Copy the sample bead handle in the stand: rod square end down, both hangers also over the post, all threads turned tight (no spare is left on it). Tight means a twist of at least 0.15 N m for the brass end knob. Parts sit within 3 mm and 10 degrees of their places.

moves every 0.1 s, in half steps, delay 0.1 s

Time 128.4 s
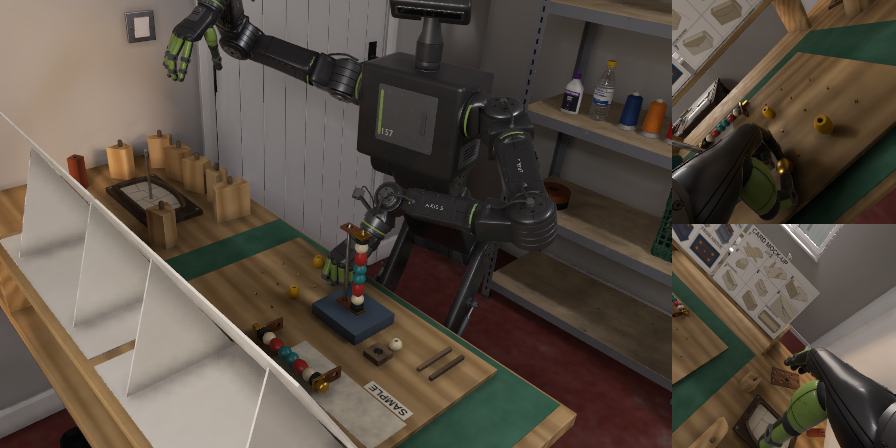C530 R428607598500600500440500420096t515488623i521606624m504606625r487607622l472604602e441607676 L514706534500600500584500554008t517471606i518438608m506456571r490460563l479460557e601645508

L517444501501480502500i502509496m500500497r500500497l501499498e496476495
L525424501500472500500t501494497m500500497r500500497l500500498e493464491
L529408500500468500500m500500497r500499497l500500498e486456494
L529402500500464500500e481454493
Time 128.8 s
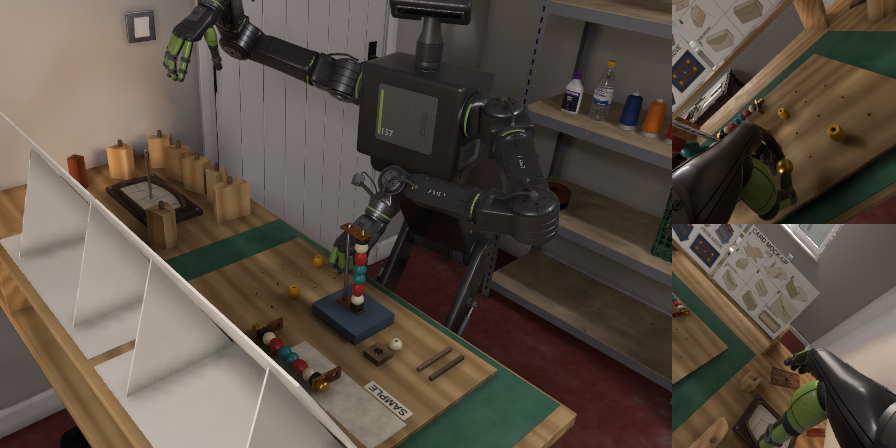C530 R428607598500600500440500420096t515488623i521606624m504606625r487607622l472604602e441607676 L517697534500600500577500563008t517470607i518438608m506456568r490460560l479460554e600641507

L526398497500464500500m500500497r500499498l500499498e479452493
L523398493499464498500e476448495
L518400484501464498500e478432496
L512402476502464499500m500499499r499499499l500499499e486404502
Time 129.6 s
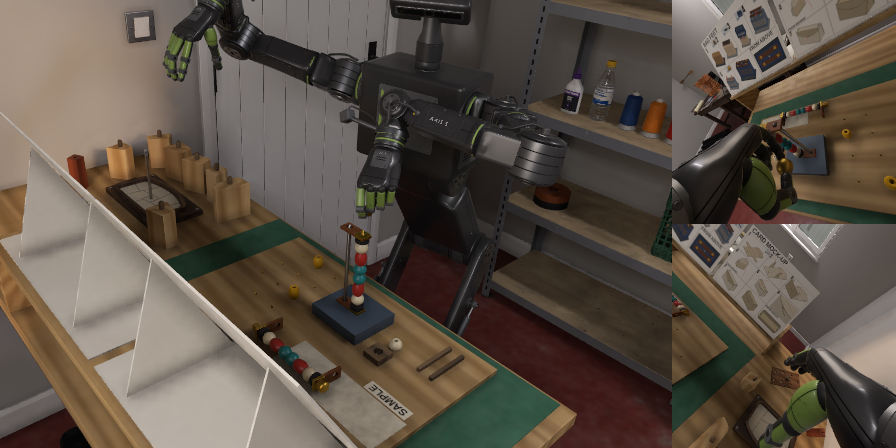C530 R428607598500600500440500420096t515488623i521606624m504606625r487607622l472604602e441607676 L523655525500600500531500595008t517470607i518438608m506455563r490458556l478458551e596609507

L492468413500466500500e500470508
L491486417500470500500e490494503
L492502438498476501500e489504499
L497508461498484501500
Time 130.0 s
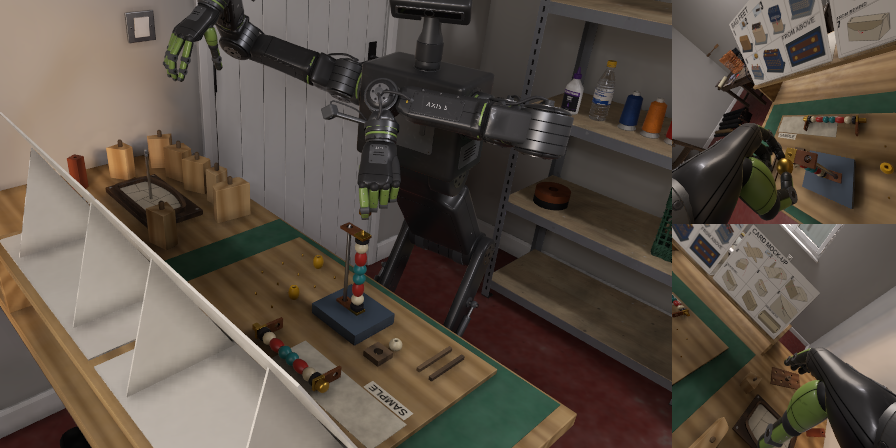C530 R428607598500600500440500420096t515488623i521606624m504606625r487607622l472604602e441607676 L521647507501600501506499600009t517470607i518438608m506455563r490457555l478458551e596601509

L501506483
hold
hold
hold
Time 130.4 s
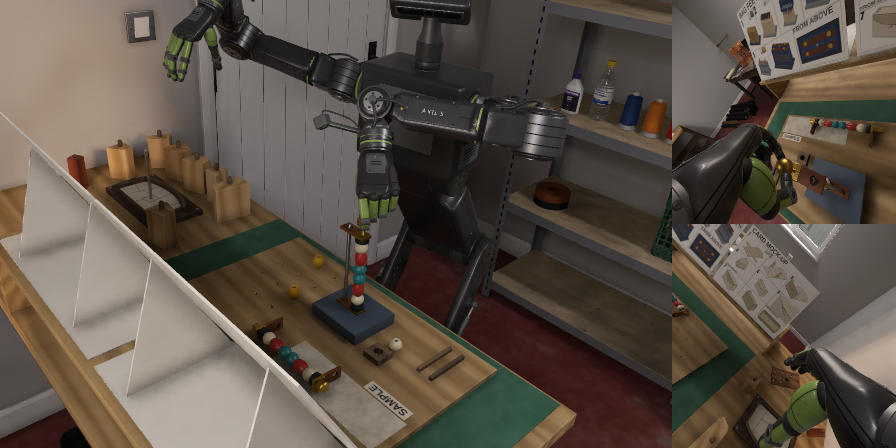C530 R428607598500600500440500420096t515488623i521606624m504606625r487607622l472604602e441607677 L520649501501600500499500600009t517470607i518438608m506455563r490457555l478458551e595601509

L502504501
L502510501
L502514501
L502516499
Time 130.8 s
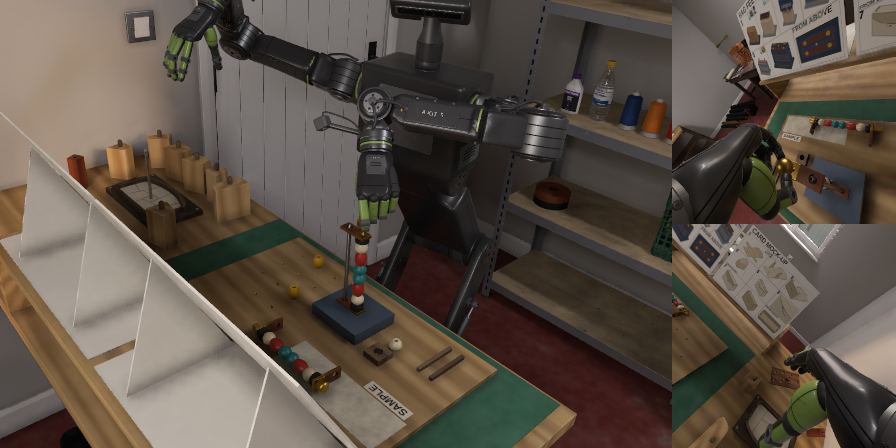C530 R428607598500600500440500420096t515488623i521606624m504606625r487607622l472604602e441607676 L520650502501600500500500600009t517470607i518438608m506455563r490457555l478458551e595602509

L504514499
L504510501
hold
L502502501
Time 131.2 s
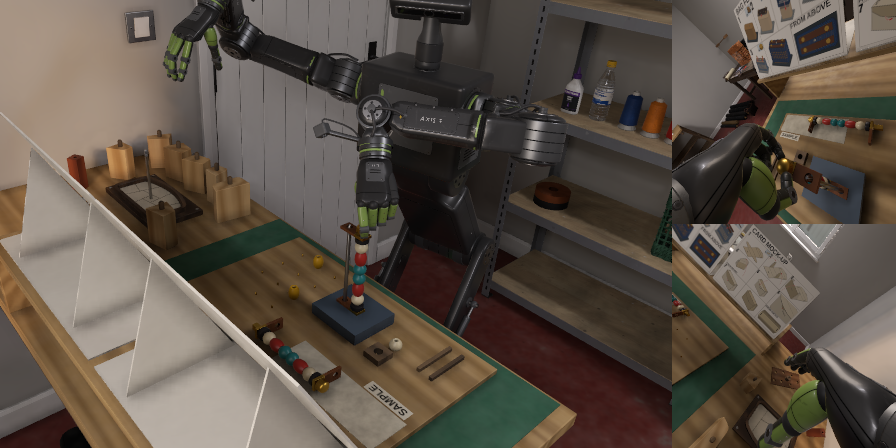C530 R428607598500600500440500420096t515488623i521606624m504606625r487607622l472604602e441607676 L520653501500600500499500600008t517470607i518438608m506455563r490457555l478458551e595604508

hold
hold
L504502499500510500500t501493496
L503502497500522500500i501510495
L503502497500534500500t501492496
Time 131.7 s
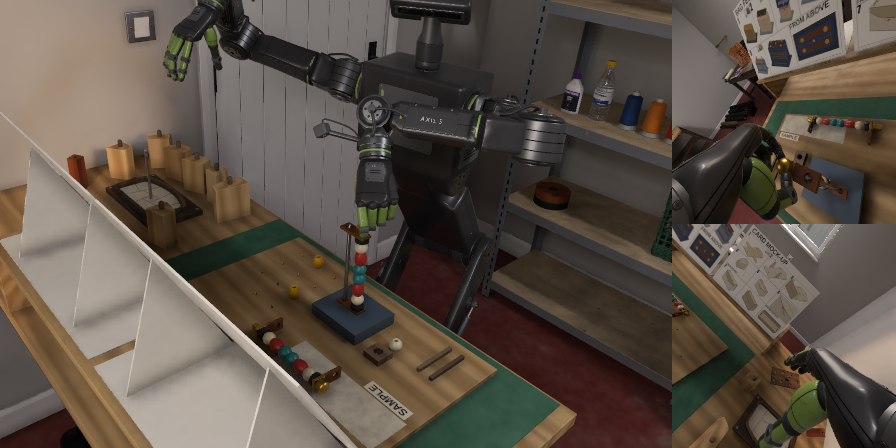C530 R428607598500600500440500420096t515488623i521606624m504606625r487607622l472604602e441607676 L520653501500600500502500600008t518470606i518437608m506455563r490457555l478458551e595604508

L504502499500546500500
L502502499500558500500
L502502499500566500500e558514500
L502502499502570499500
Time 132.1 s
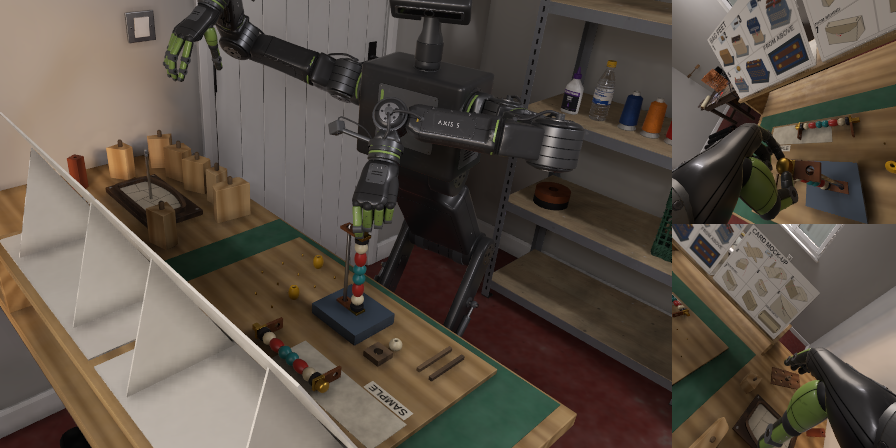C530 R428607598500600500440500420096t515488623i521606624m504606625r487607622l472604602e441607676 L520653501500600500533500594008t518470606i518437608m506455563r490457555l478458551e604606507

L502502499502572499500
L502502499500572500500
L502502499500570500500
L502502499500570500500e528518502
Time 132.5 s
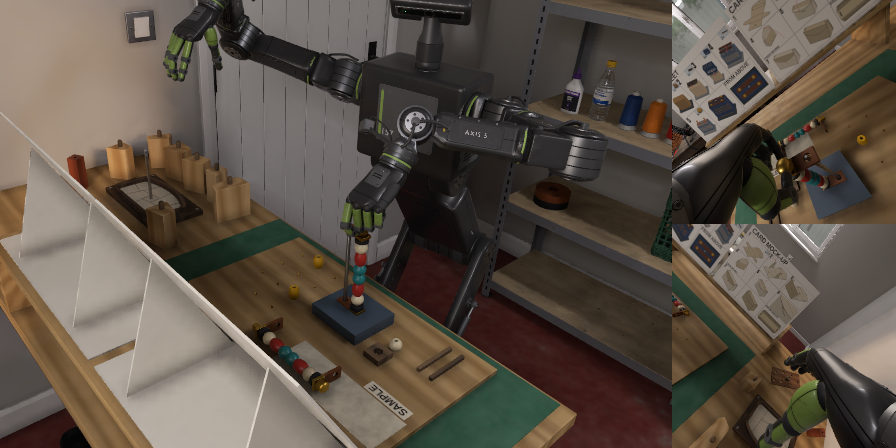C530 R428607598500600500440500420096t515488623i521606624m504606625r487607622l472604602e441607676 L520653501500600500576500565008t518470606i518437608m506455563r490457555l478458551e615610508

L500502500501572502500
L501502502502572499500
L501502502502572499500
L501502502500572500500
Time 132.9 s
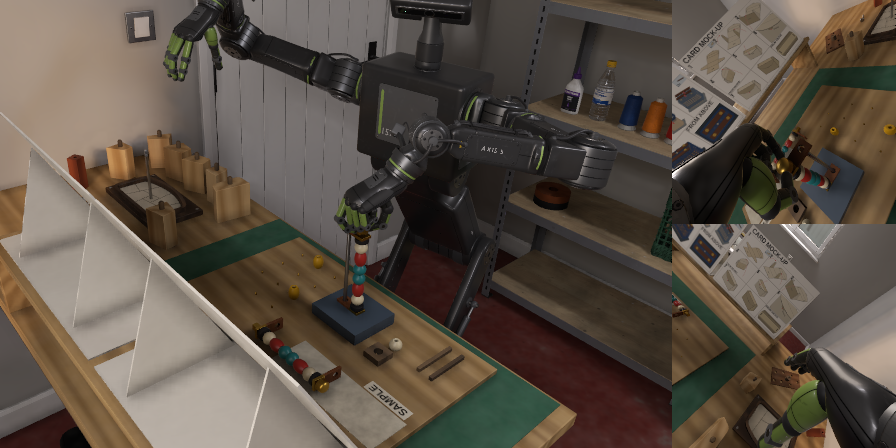C530 R428607598500600500440500420096t515488623i521606624m504606625r487607622l472604602e441607676 L519653501500600500598500520008t518470606i518437608m506455563r490457555l478458551e618614508

L501502502500572500500
L501502502500572500500e462512492
L501502502502570499500
L501502502502570499500
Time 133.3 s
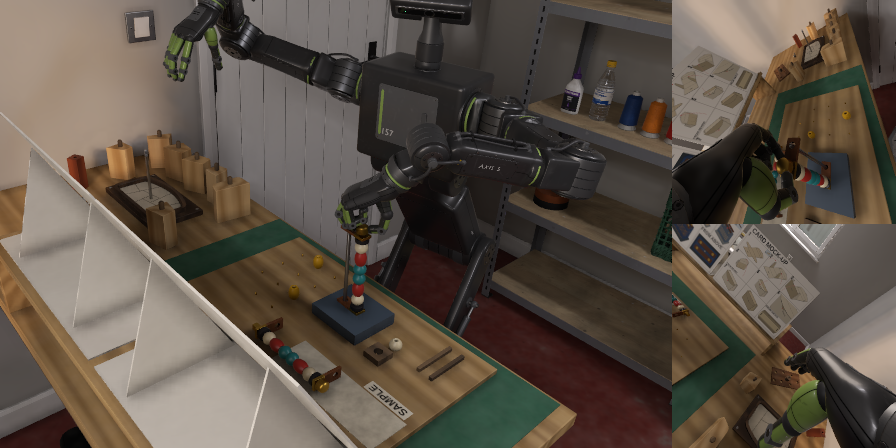C530 R428607598500600500440500420096t515488623i521606624m504606625r487607622l472604602e441607676 L519653501500600500595500468008t519470606i518437608m506455563r490457555l478458551e613618506

L501502504500572500500
L501502504500572500500
L501502504500572500500e427498500
L502500501500572500500t499492496
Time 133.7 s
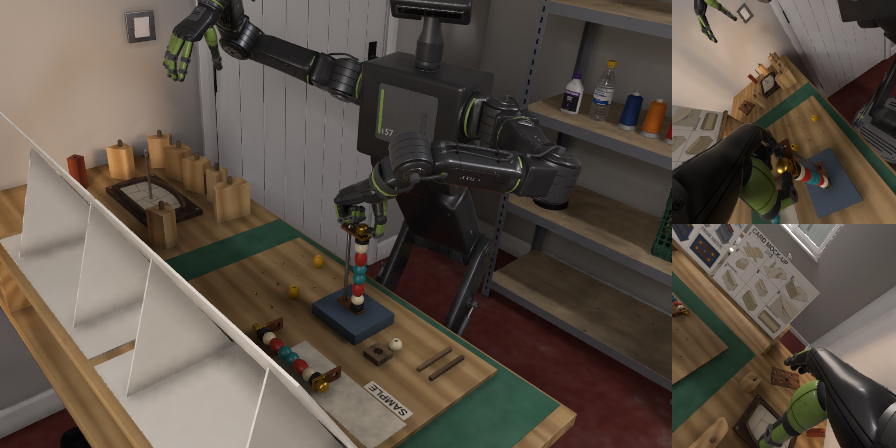C530 R428607598500600500440500420096t515488623i521606624m504606625r487607622l472604602e441607677 L519653501500600500567500426008t519470606i518437608m506455563r490457555l478458551e601620505

L502500501499570498500
L503500503499562498500
L503500503499554498500
L502500501500542500500
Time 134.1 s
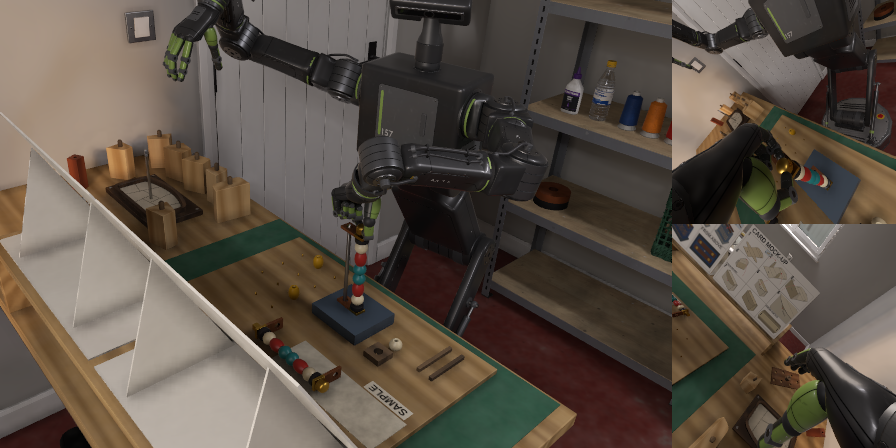C530 R428607598500600500440500420096t515488623i521606624m504606625r487607622l472604602e441607676 L519653501500600500524500403008t518470606i518437608m506455563r490457555l478458551e587619507

L502500499500528500500t500494498i502508497
L504500499499514498500t500498499i501503499
L504500499499506498500t500501500i500499500
Lt500504500i499497500
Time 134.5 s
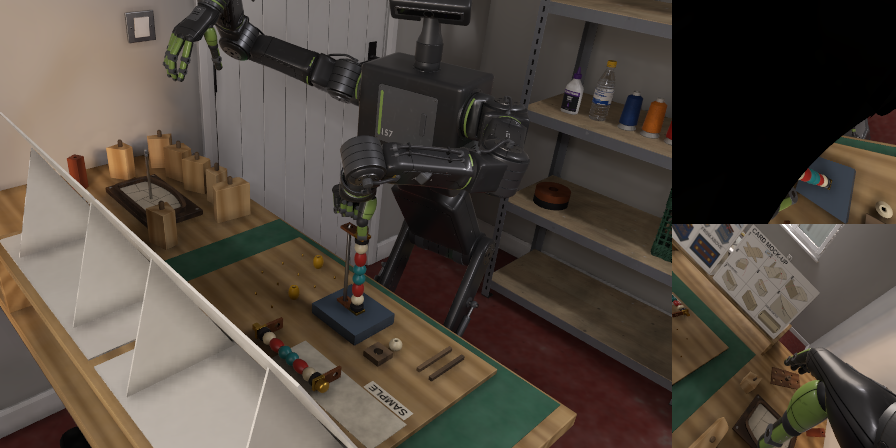C530 R428607598500600500440500420096t515488623i521606624m504606625r487607622l472604602e441607676 L519653501500600500502500400009t518470607i518437608m506455563r490457555l478458551e580619508

Lt500506500i499495500
Lt499508501i499492499m500501505r500502504l500502504
Lt499504500i499495499m500502507l500501503
Lm500501507r500502507l501502505
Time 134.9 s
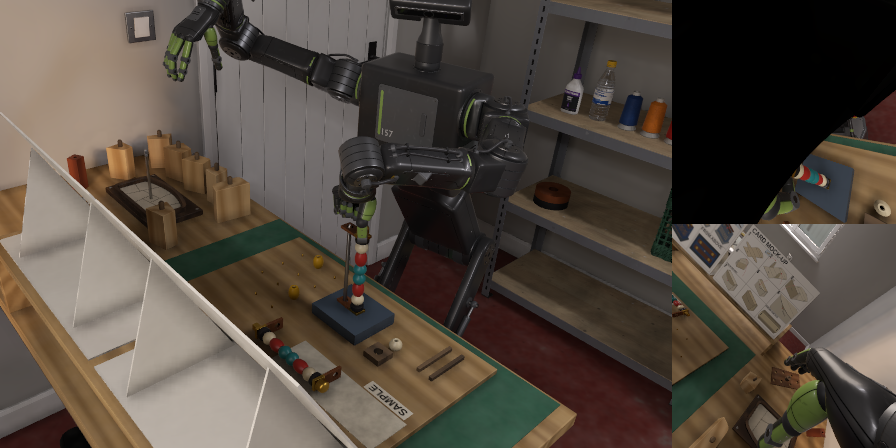C530 R428607598500600500440500420096t515488623i521606624m504606625r487607622l472604602e441607676 L519654501500600500501500400018t517476607i517431608m506456564r490457557l478459552e579619508

L502498501501498502500t500499499m500500506r500500504l500500503
L502498501501484502500m500499504r500500504l500500503e518496497
L505498503500468500500t500499500l500500502
L504498501500452500500m500500501r500500502
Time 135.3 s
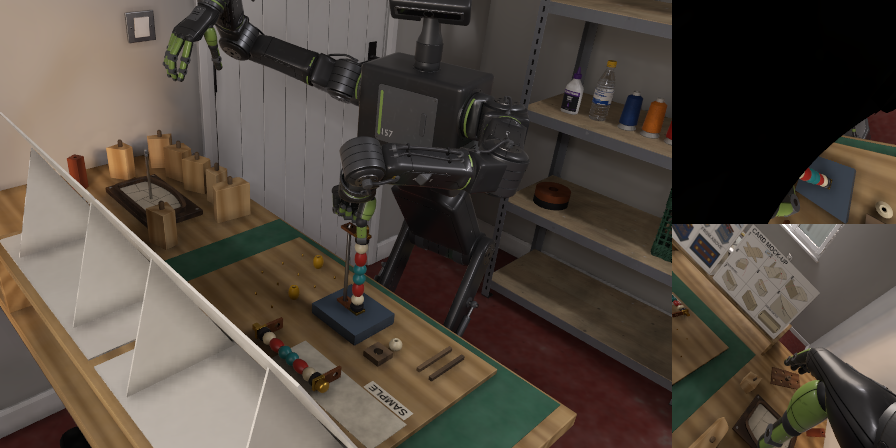C530 R428607598500600500440500420096t515488623i521606624m504606625r487607622l472604602e441607676 L518654501500600500505500400019t517477606i517429607m506457573r490459563l478460557e581618508

L504500499500436500500m500500501r500500502
L504500499499416502500l500500501e584504488
L506498498499402502500r500501501
L506496498501394502500
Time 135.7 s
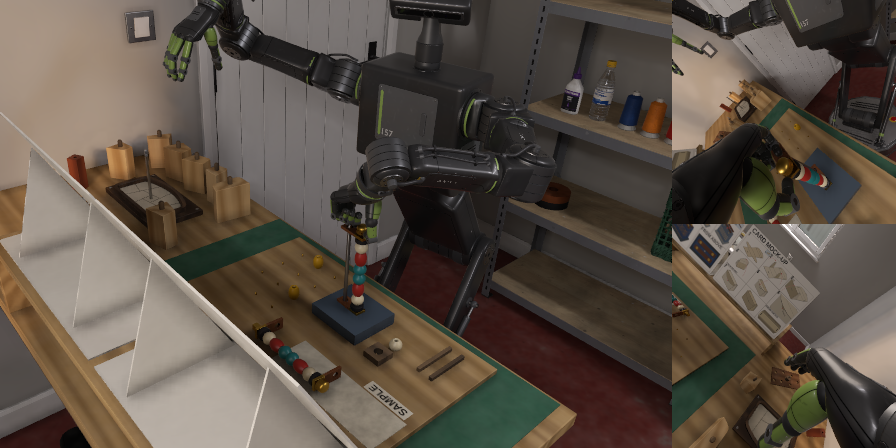C530 R428607598500600500440500420096t515488623i521606624m504606625r487607622l472604602e441607676 L518654501501600500550499413019t517477606i517429607m506456574r490459566l478460558e595619505

L504498499501394502500l501501501e591490507
L504498501501400502500
L504498501499406502500
L504498499499408502500
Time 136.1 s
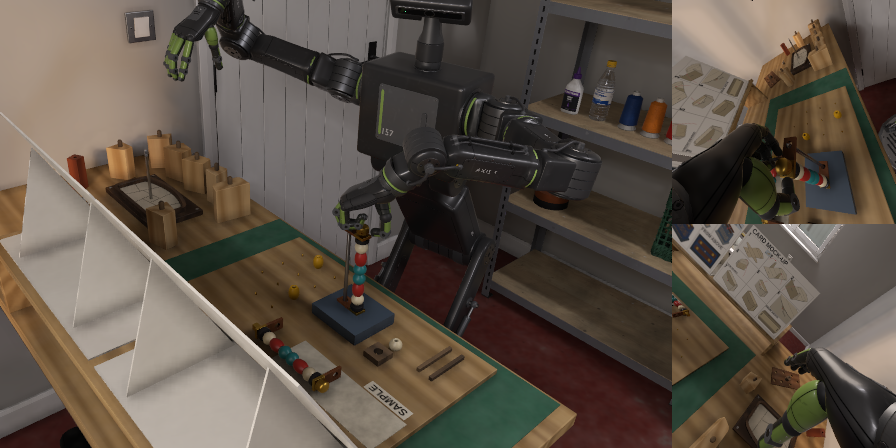C530 R429606598500600500440500420096t515488623i521606624m504606625r487607622l472604602e441607676 L519654501501600500596499472019t517477606i517429607m506456574r490460566l479461560e613617506

L502498499499410502500e521470508
L502498501501410502500
L505496503501408502500
L504496501501406502500
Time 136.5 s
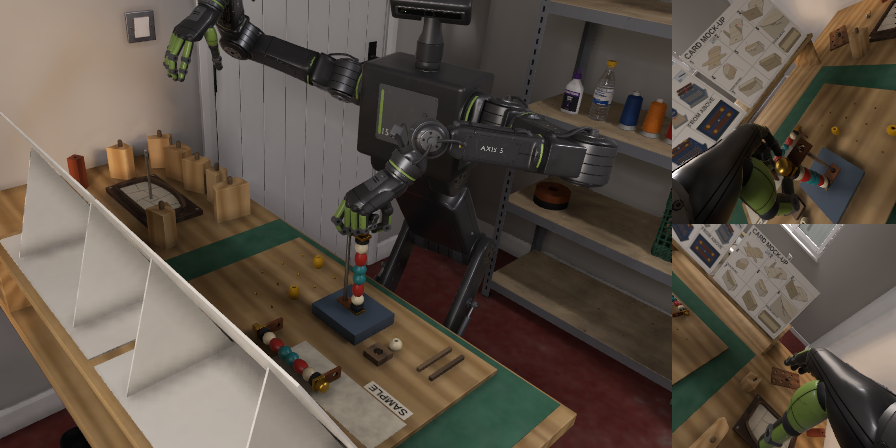C530 R428607598500600500440500420096t515488623i521606624m504606625r487607622l472604602e441607676 L519654500500600500596500529019t517477606i517429607m506456574r490460566l479461560e618612508

L502496501498402501500
L502498501500398500500
L503498503500408500500
L503498503500424500500
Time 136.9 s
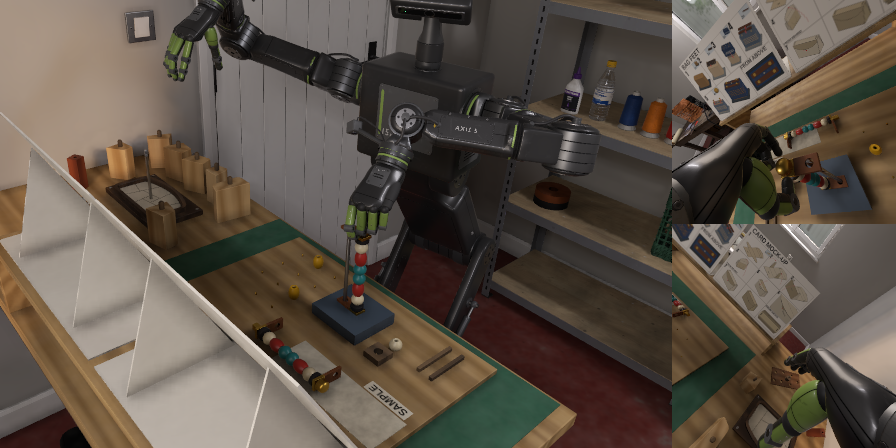C530 R428607598500600500440500420096t515488623i521606624m504606625r487607622l472604602e441607676 L520654501499600501546500589019t517477606i517429607m506456574r490460566l479461560e608607507

L503498503499442498500
L504498505499458498500
L506498505499476498500
hold
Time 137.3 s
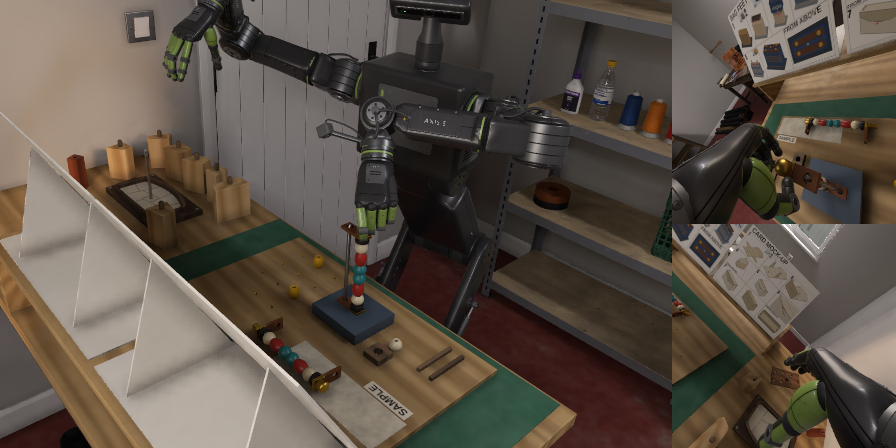C530 R428607598500600500440500420096t515488623i521606624m504606625r487607622l472604602e441607676 L520654501500600500503500600019t517477606i517429607m506456574r490460566l479461560e596605508

hold
hold
hold
L502496501
L502494501t501495500i501505500
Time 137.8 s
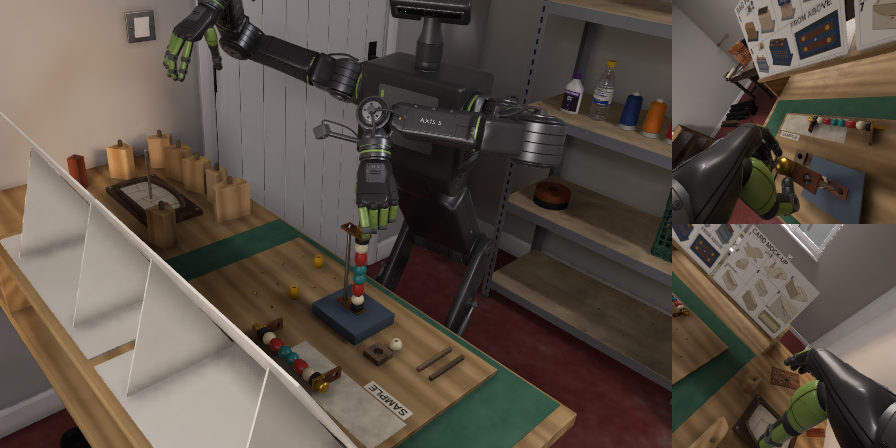C530 R428607598500600500440500420096t515488623i521606624m504606625r487607622l472604602e441607676 L520654502500600500499500600019t517477606i517429607m506456574r490460566l479461560e595604508

hold
Li500505500
Li500505500
Lt500499500i501505500
